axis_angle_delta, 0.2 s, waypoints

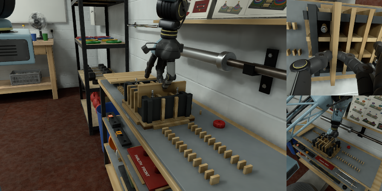R 628 -123 163, 1 14 -99, 11 98 14, 5, tips 0 -15 175, 30 98 175, 0 13 178, -30 94 177. Camera 180 -799 389, 44 83 -33, 89 -47 1

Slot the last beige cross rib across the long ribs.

position: 0.0 -0.1 -2.2; rotation: 1.00 -0.06 0.00 1.5; gripper: 0.0; thumb: 0.0 2.8 -1.4; index: 0.0 0.0 0.0; middle: 0.0 -4.4 -2.7; ring: 0.0 0.0 0.0
